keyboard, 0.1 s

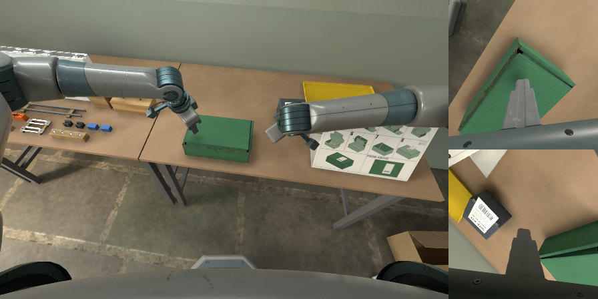R 206 587 482, 13 82 56, -80 42 -43, 0. L -112 601 489, 12 97 20, -60 -9 80, 0. Base. Head 0 56. Camera 738, 0 83 55, 100 0 0

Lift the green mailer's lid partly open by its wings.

R> a11 f2 s6 k1 e5 j3 L> a8 s1 i1 q5 l1
